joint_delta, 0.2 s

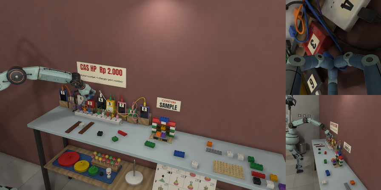R joints 52 59 45 43 46 -61, 564 -577 155, 63 -14 -76, 75 -17 65, 1, tips 0 -7 129, 8 4 131, -9 4 131. Torso joints 282. Base. Camera -873 -1182 829, 91 12 -39, 14 -99 4

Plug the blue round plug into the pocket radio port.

R500503499500500500499t500507496i485492488m515493488 B500500500
